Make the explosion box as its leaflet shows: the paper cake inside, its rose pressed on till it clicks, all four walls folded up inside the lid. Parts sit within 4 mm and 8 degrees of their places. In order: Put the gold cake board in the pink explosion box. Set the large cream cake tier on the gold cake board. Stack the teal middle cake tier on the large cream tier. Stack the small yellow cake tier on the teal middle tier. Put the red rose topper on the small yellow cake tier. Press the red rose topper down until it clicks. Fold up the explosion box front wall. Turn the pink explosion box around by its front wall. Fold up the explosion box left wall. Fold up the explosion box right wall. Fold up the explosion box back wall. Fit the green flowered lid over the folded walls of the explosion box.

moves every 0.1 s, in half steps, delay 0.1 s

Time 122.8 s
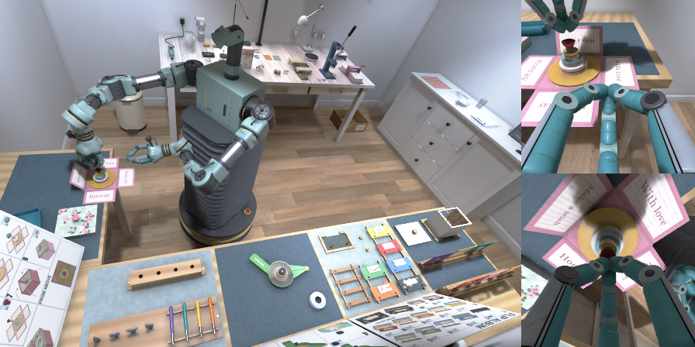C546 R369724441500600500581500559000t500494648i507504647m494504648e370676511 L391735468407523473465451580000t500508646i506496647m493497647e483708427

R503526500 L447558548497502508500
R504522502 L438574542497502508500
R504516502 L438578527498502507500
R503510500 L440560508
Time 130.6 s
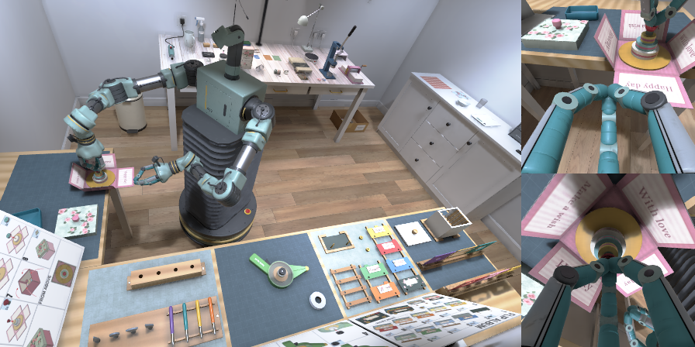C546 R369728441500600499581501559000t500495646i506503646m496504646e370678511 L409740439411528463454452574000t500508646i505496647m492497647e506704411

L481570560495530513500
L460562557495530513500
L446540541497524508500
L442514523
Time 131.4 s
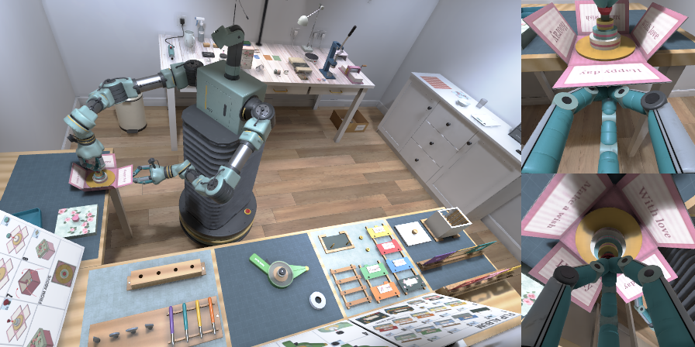C546 R369728441500600499581501559000t500495646i506503646m496504646e371678511 L397745449405524480470451582000t500508646i505495647m492497647e497703414

L449420492507500472500
L441432489507500472500
L434452484505500476500t500491496i489507493m512506493
L432470481504500483500t500479487i474516478m526514479
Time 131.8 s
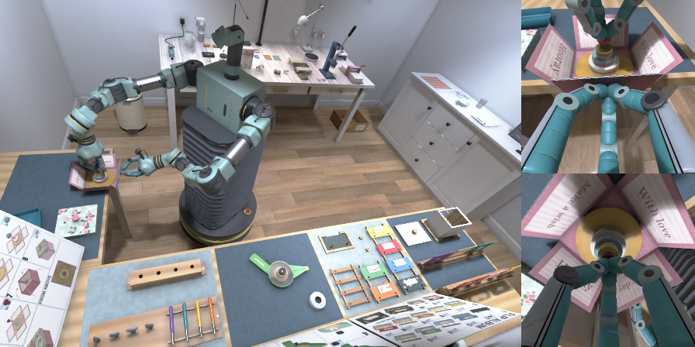C546 R369728441500600499581501559000t500495646i506503646m496504646e370678511 L388735447409538481463454581000t500507646i505496647m492497647e487686413

L440486481t500472480i467520467m534519468
L453494486t500477485i472517475m528516476
Lt500484490i479514484m522512484
L496498498t500480488i476516480m526513480
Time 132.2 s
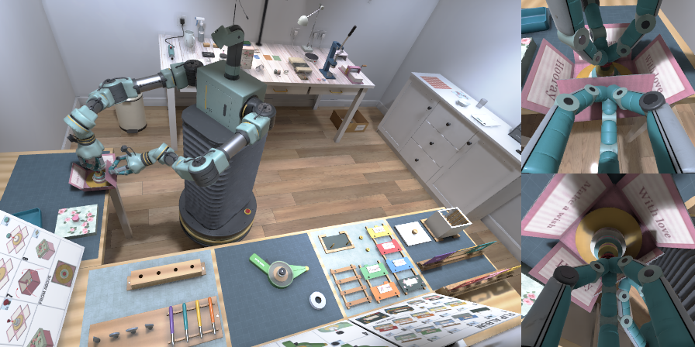C546 R369728441500600499581501559000t500495646i506503646m496504646e370678511 L380733445411542481462454580000t500506646i503496646m493498646e482680415

L524498505t500477485i472519475m530515476
L549496512t500474482i469520470m533517471
L576496518500504500500t500472479i466522465m535519466
L593492519500510497500t500469477i464523461m538520462
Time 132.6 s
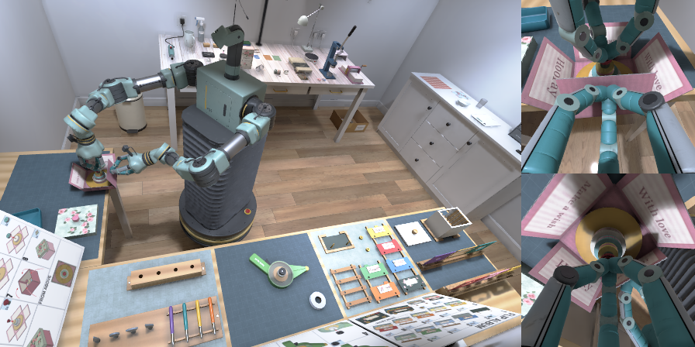C546 R369728441500600499581501559000t500495646i506503646m496504646e370678511 L385733446411542481462454580000t500505646i503496646m493498646e484681413

R506508503 L606480507500518497500t500474481i469520469m533517470
R506504503t500531476i465480464m536477462 L611462491500526494500t500480487i475516478m527513479
R506498503t500521484i474485476m526483475 L606446468500532494500t500487491i482512486m520509486
R506490503t500498496i496498494m503497493 L596436454500534494500t500493496i490508493m512505493
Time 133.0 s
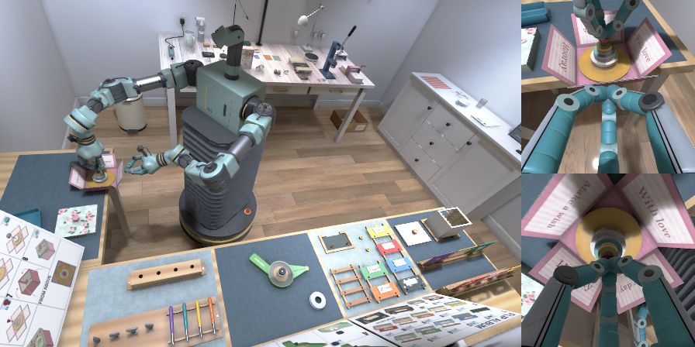C546 R369728441500600499581500559000t500495646i506503646m496504646e370678511 L399730447411543490468455584000t500505646i503495646m493497646e494678407

R506486503t500482500i513508500m485507500 L576438453500530494500t500499499i498503498m504500498
R503482503t500482501i515510501m483509501 L557450462500524494500t500499499m504500498
R503484503 L534468478
L518482490
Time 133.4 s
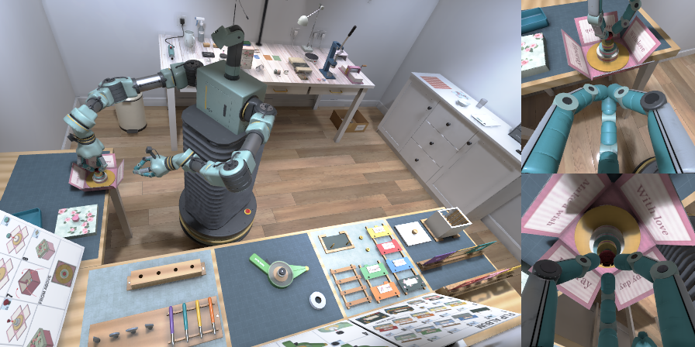C546 R369726441500600500581500559024t500478646i517510645m483510646e370677511 L411722440411546503480456588000t500507646i505495647m492497647e510663400

Ri503502501
hold
hold
hold
hold
